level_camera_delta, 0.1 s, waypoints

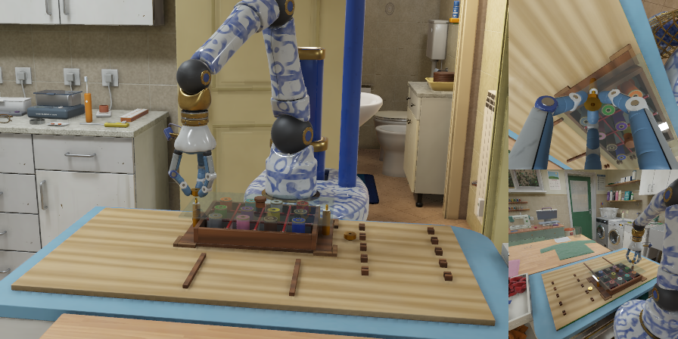R -128 394 1337, 0 100 0, 96 0 29, 20, tips 0 -18 145, 15 9 146, -16 9 146. Base. Camera 501, 0 25 97, 100 -1 0

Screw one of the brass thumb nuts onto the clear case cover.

R499504502500500500486t500513494i482491490m518490490 B500501500
